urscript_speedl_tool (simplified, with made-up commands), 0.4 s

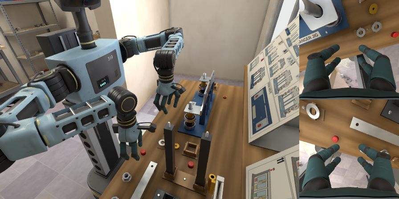R -103 462 377, 0 100 0, -11 0 -99, 43, tips 19 -30 131, 19 30 131, -19 30 131, -19 -30 131. L 40 421 572, 0 100 1, -73 1 -68, 44, tips 18 30 131, 19 -30 131, -19 -30 131, -19 30 131. Base. Camera 543, -5 55 83, 100 10 0

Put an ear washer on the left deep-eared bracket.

right: speedl(in_tool([0.000, 0.001, 0.000, 0.00, 0.00, 0.00]), a=5)
right: rq_move(155)
right: set_thumb([0.000, 0.000, 0.000])
right: set_index([0.000, 0.000, 0.000])
right: set_middle([0.000, 0.000, 0.000])
right: set_ring([0.000, 0.000, 0.000])
left: speedl(in_tool([0.036, 0.085, 0.114, 0.00, 0.00, 0.00]), a=5)
left: rq_move(154)
left: set_thumb([0.000, 0.000, 0.000])
left: set_index([0.000, 0.000, 0.000])
left: set_middle([0.000, 0.000, 0.000])
left: set_ring([0.000, 0.000, 0.000])
set_base([0.000, 0.000, 0.000])
